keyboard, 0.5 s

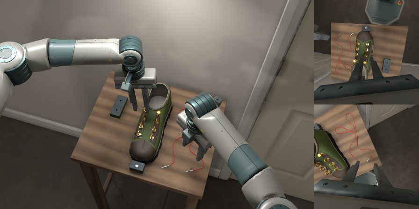R 123 1139 531, 0 100 0, 63 0 -78, 56. L -48 1122 685, 9 99 -13, -99 10 6, 28. Base. Camera 1279, 1 85 53, 100 -1 0

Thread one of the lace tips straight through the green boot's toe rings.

R> a49 f76 w2 e16 L> a39 r12 s24 k22 q35 l12
